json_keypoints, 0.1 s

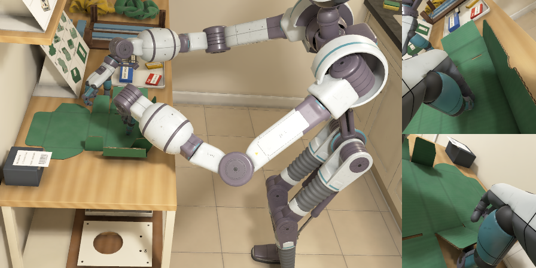R 910 -151 28, 13 13 -98, 70 69 18, 26, tips 24 26 134, 25 90 135, 9 55 93. L 765 7 23, 0 0 -100, -16 99 0, 0, tips 18 -52 153, 25 -64 155, 9 -54 85. Base. Camera 722 1582 1246, -12 -78 -61, -99 7 11
{"right": {"points": [894.5, -166.3, 145.8, 893.5, -166.7, 23.6, 926.0, -134.7, 32.1], "thumb": [24.0, 25.7, 133.7], "index": [24.8, 90.4, 135.4], "middle": [8.5, 54.6, 92.8]}, "left": {"points": [765.0, 6.4, 142.9, 763.7, 16.7, 22.9, 767.0, -3.0, 22.9], "thumb": [17.5, -51.6, 152.7], "index": [25.4, -64.0, 154.9], "middle": [8.8, -54.3, 84.7]}, "base": [0.0, 0.0, 0.000]}

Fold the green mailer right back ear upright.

{"right": {"points": [897.8, -142.9, 151.9, 896.6, -157.1, 30.5, 929.1, -124.2, 35.2], "thumb": [24.0, 25.4, 133.8], "index": [24.7, 90.6, 135.4], "middle": [8.6, 54.7, 92.3]}, "left": {"points": [766.7, 8.6, 124.0, 764.4, 19.2, 4.0, 767.7, -0.9, 3.9], "thumb": [21.5, -51.7, 153.5], "index": [25.2, -65.0, 155.6], "middle": [8.8, -54.3, 91.3]}, "base": [-0.1, 0.1, 0.001]}
